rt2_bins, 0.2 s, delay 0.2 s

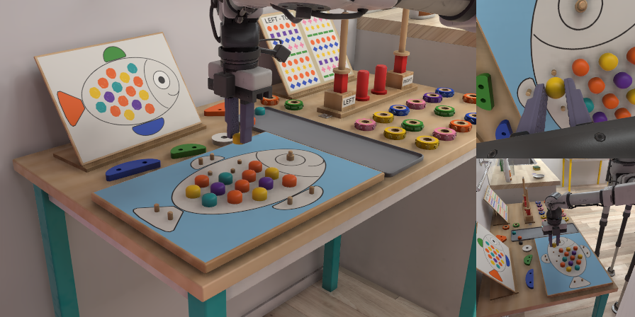R 673 3 847, 1 0 -100, -94 34 -1, 23. Base. Camera 254 837 1200, 41 -82 -40, -89 -45 -1

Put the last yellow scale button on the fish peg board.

0 127 133 128 128 128 128 255 128 128 128
